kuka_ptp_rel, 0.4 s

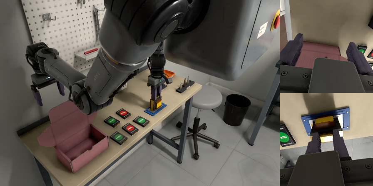R joints 46 46 -84 93 -63 -30 128, 377 -253 88, 0 0 -100, 0 -100 0, 29. L joints 32 -2 -5 66 4 -98 1, 608 205 208, 0 0 -100, 0 -100 0, 94. Torso joints 704. Base. Camera -186 516 732, 55 -63 -55, -75 -66 0

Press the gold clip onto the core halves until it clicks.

R: PTP_REL {A1 0.32, A2 0.35, A3 0.35, A4 0.86, A5 -0.93, A6 -0.01, A7 0.71}
R: GRIP(0.0)
L: PTP_REL {A1 0.03, A2 -0.05, A3 -0.01, A4 -0.16, A5 0.01, A6 0.14, A7 0.02}
